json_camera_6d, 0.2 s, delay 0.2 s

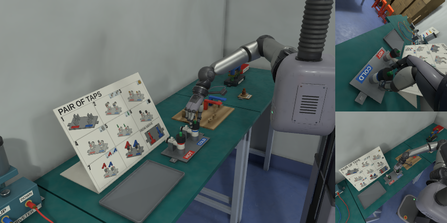R 109 48 1174, 1 90 43, -62 34 -71, 23, tips 14 15 104, 12 62 106, 6 37 58, -8 36 51. Base. Camera 639, -3 -90 -43
{"arm": {"position": [0.109, 0.048, 1.174], "rotation": [0.785, 0.255, -0.565, -0.619, 0.342, -0.707], "gripper": 0.023, "thumb": [0.014, 0.015, 0.104], "index": [0.012, 0.062, 0.106], "middle": [0.006, 0.037, 0.058], "ring": [-0.008, 0.036, 0.051]}, "base": [0.000, 0.000, 0.000]}

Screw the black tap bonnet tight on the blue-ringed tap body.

{"arm": {"position": [0.109, 0.049, 1.175], "rotation": [0.785, 0.256, -0.565, -0.620, 0.342, -0.706], "gripper": 0.018, "thumb": [-0.006, 0.019, 0.104], "index": [0.031, 0.058, 0.106], "middle": [0.006, 0.037, 0.058], "ring": [-0.008, 0.036, 0.051]}, "base": [0.000, 0.000, 0.000]}
